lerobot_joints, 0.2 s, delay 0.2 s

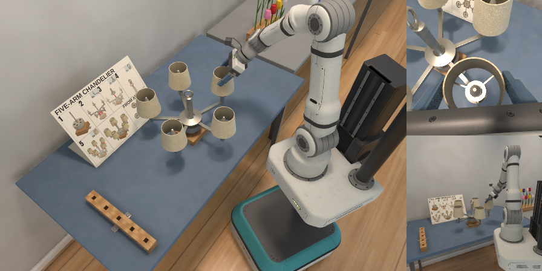R joints 89 10 127 61 38 72, 189 -454 262, 55 -30 -78, -49 -87 0, 86. Torso joints 464. Base. Camera 676 426 1157, -25 -56 -79, -90 43 -2
{"j1.pos": 89.0, "j2.pos": 9.8, "j3.pos": 127.1, "j4.pos": 60.6, "j5.pos": 38.4, "j6.pos": 72.3, "grip.pos": 78, "t1.pos": 463.7, "forward.pos": 0.0, "left.pos": 0.0, "turn_left.pos": 0.0}

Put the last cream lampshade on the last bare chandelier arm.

{"j1.pos": 89.0, "j2.pos": 10.6, "j3.pos": 127.6, "j4.pos": 61.9, "j5.pos": 37.7, "j6.pos": 70.5, "grip.pos": 74, "t1.pos": 463.8, "forward.pos": 0.0, "left.pos": 0.0, "turn_left.pos": 0.0}
